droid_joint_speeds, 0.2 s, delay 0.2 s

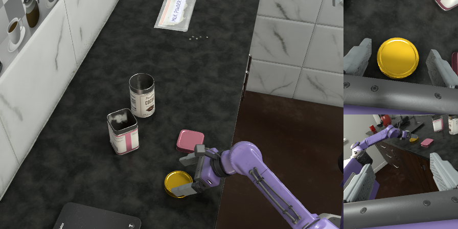R joints 143 46 49 96 47 -79 129, 449 -57 312, -24 96 -17, 95 20 -22, 94. L joints 92 136 91 134 34 69 35, 327 624 49, 53 55 -64, 71 -70 0, 94. Torso joints 617. Camera -249 1019 1056, 58 -36 -73, -52 -86 1

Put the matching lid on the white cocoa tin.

[0.00, 0.00, 0.00, 0.00, 0.00, 0.00, 0.00, 0.00, 0.02, -0.01, -0.12, -0.01, -0.09, -0.07, 0.07, 0.00, 0.000]
